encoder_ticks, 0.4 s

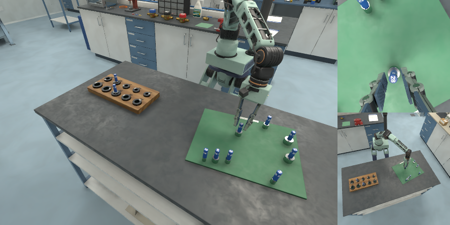R joints -20 48 29 74 -31 59 51, 552 361 79, 15 0 -99, 7 -100 1, 30. Torso joints 335. Base. Camera 1169 498 617, -57 -50 -65, -66 75 -1
1823,2591,2380,2890,1695,2718,2627,30,335,0,0,2048

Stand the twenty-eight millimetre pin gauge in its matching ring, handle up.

1823,2594,2378,2892,1693,2712,2628,30,335,0,0,2048
